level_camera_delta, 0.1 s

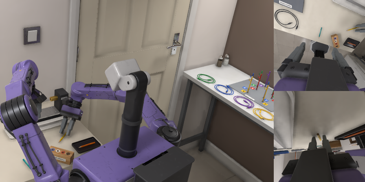R -198 1115 1514, -19 74 -64, 96 0 -28, 23. L -321 894 1275, 0 100 0, 71 0 71, 94. Camera 1135, 6 49 87, 99 -13 0

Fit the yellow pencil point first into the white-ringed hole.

R500503500500500500500 L500500500
